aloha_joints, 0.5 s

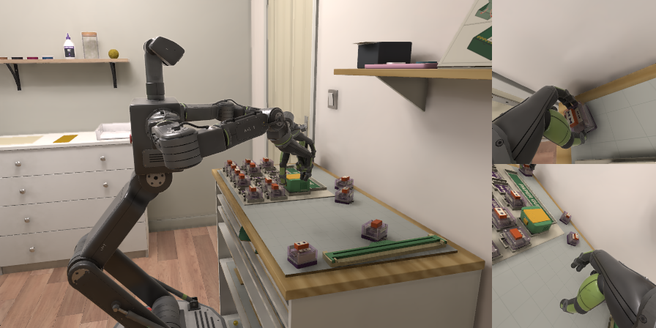R joints 95 89 -86 119 87 -61 11, 422 -358 1000, 0 0 -100, 94 35 0, 67, tips 14 6 125, 24 88 126, 7 88 125, -10 41 66, -21 39 59. L joints 89 26 -100 48 69 -53 48, 716 268 902, 0 0 -100, -96 -27 0, 55, tips 15 -12 125, 24 -82 126, 6 -82 126, -10 -41 66, -21 -39 60. Torso joints 394. Base. Camera 10 -1441 1339, 23 94 -24, 97 -24 -1
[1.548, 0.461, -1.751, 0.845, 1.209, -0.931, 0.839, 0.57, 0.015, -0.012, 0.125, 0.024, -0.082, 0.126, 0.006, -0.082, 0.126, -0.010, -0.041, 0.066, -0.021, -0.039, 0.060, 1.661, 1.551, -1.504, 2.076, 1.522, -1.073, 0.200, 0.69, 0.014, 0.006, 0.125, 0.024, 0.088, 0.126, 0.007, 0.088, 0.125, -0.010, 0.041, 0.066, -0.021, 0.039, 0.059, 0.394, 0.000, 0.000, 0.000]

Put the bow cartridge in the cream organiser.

[1.607, 0.421, -1.766, 0.879, 1.165, -1.073, 1.022, 0.39, 0.017, -0.044, 0.117, 0.022, -0.065, 0.123, 0.006, -0.066, 0.122, -0.010, -0.040, 0.061, -0.020, -0.039, 0.055, 1.658, 1.553, -1.506, 2.078, 1.520, -1.068, 0.200, 0.70, 0.014, 0.006, 0.125, 0.024, 0.087, 0.126, 0.007, 0.088, 0.125, -0.010, 0.041, 0.065, -0.021, 0.040, 0.059, 0.395, 0.000, 0.000, 0.000]
